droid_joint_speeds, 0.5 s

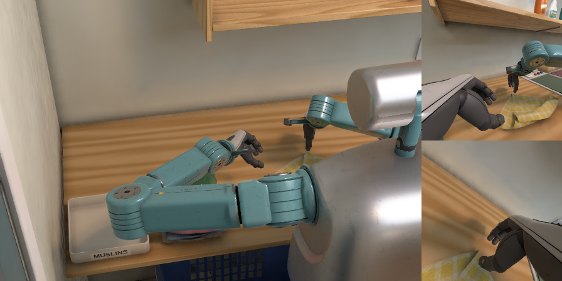R joints 67 6 -71 76 21 -91 81, 579 -28 60, 0 0 -100, 94 -35 0, 38, tips 15 20 124, 21 73 125, 4 73 126. L joints 55 77 -67 129 58 -23 66, 430 172 158, 1 -67 -74, -98 13 -14, 34, tips 15 -22 124, 21 -71 125, 4 -71 125. Torso joints 330. Base. Camera -742 553 1234, 75 -16 -64, -20 -98 1

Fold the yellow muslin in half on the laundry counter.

[-0.09, -0.02, -0.05, -0.10, -0.08, 0.08, 0.10, 0.60, 0.000, 0.000, 0.000, 0.000, 0.000, 0.000, 0.000, 0.000, 0.000, 0.00, 0.00, 0.00, 0.00, 0.00, 0.00, 0.00, 0.65, 0.000, 0.000, 0.000, 0.000, 0.000, 0.000, 0.000, 0.000, 0.000, 0.000, 0.000, 0.000, 0.000]
